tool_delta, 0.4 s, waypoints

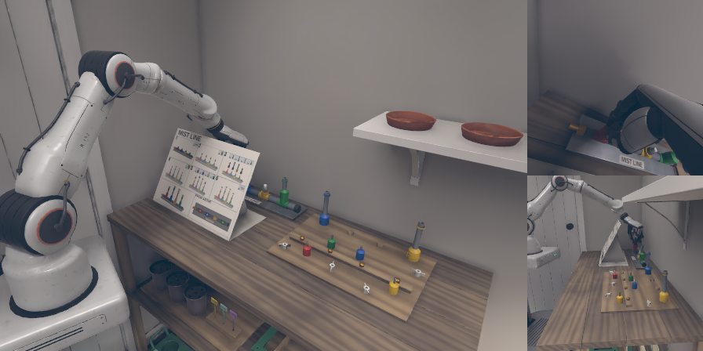R -128 527 1255, -1 100 1, 75 0 66, 5, tips 20 52 176, 34 79 178, 8 77 177, -14 59 80, -31 59 73. Base. Camera 639, 1 41 91, 100 -2 0

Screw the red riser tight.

R501501500499499572495t504514496i498494498m500496498r500502499l500501499 B500500500
